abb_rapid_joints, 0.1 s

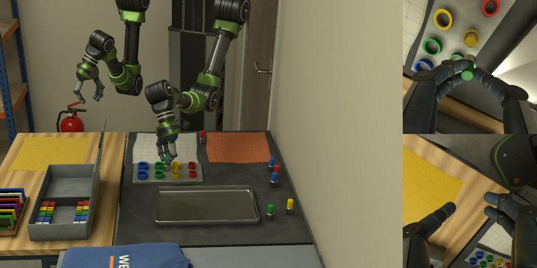R joints -3 6 141 -22 -109 -161, 440 -243 988, 0 0 -100, -86 51 0, 40, tips 0 -29 145, 12 28 146, -12 28 146. L joints -8 29 90 -32 -98 -131, 646 189 921, -4 -4 -100, 62 78 -6, 7, tips 0 12 145, 12 -11 146, -12 -13 147. Torso joints 577. Base. Camera 2124 862 1868, -83 -31 -46, -36 93 2
T_ROB_R: MoveAbsJ [-2.7,5.6,140.5,-21.9,-109.4,-161.1], vmax, fine, tool0;
T_ROB_R: g_MoveTo 39.8;
T_ROB_R: Set_thumb [0.0,-29.1,145.4];
T_ROB_R: Set_index [11.5,27.8,146.3];
T_ROB_R: Set_middle [-11.5,27.8,146.3];
T_ROB_L: MoveAbsJ [-8.4,29.5,90.4,-31.7,-98.0,-130.7], vmax, fine, tool0;
T_ROB_L: g_MoveTo 6.6;
T_ROB_L: Set_thumb [0.0,11.9,145.0];
T_ROB_L: Set_index [11.5,-10.9,146.3];
T_ROB_L: Set_middle [-11.5,-12.7,147.1];
Set_torso [576.8];
Set_base [0.0,0.0,0.0];

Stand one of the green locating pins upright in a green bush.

T_ROB_R: g_MoveTo 39.7;
T_ROB_R: Set_thumb [0.0,-28.6,145.6];
T_ROB_R: Set_index [11.5,27.6,146.2];
T_ROB_R: Set_middle [-11.5,27.6,146.2];
T_ROB_L: MoveAbsJ [-11.8,28.8,89.8,-33.1,-98.2,-127.1], vmax, fine, tool0;
T_ROB_L: g_MoveTo 0.0;
T_ROB_L: Set_thumb [0.0,-1.9,139.0];
T_ROB_L: Set_index [11.5,-1.8,142.4];
T_ROB_L: Set_middle [-11.5,0.9,141.2];
Set_base [0.0,0.1,0.0];
